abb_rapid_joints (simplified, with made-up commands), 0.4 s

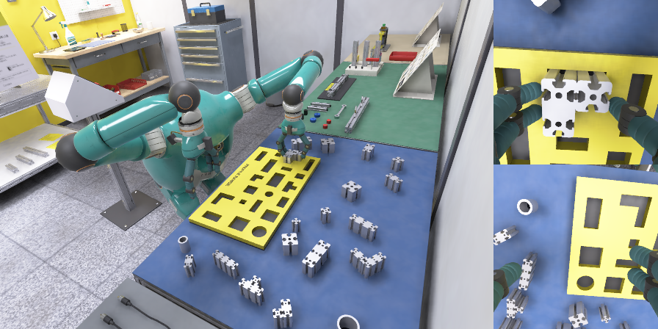R joints 154 86 -85 107 -59 106 124, 453 -248 196, 0 0 -100, -40 92 0, 100, tips 0 -60 145, 12 57 146, -12 57 146. L joints 147 83 -95 128 -69 83 88, 416 188 50, -1 0 -100, 96 27 -1, 60, tips 0 39 145, 12 -38 147, -12 -39 147. Torso joints 258. Base. Camera 1031 -585 655, -64 55 -55, 70 71 -11
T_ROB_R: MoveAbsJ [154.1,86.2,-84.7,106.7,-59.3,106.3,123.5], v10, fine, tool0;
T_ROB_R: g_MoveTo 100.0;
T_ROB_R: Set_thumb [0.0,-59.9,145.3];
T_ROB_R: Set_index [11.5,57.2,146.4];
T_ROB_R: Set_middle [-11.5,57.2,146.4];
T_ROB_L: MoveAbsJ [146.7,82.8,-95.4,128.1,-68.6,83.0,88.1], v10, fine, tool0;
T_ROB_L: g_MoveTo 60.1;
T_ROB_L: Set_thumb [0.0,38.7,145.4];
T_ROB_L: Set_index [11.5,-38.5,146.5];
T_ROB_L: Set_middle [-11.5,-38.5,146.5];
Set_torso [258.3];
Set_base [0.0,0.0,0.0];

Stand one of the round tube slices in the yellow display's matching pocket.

T_ROB_R: MoveAbsJ [151.1,90.2,-82.8,108.4,-60.8,106.9,82.1], v80, fine, tool0;
T_ROB_R: g_MoveTo 71.6;
T_ROB_R: Set_thumb [0.0,-48.8,145.6];
T_ROB_R: Set_index [11.5,37.7,146.6];
T_ROB_R: Set_middle [-11.5,37.7,146.6];
T_ROB_L: MoveAbsJ [151.7,83.4,-90.7,123.0,-61.3,91.2,86.5], v200, fine, tool0;
T_ROB_L: g_MoveTo 67.1;
T_ROB_L: Set_thumb [0.0,43.3,145.4];
T_ROB_L: Set_index [11.5,-41.7,146.5];
T_ROB_L: Set_middle [-11.5,-41.8,146.5];
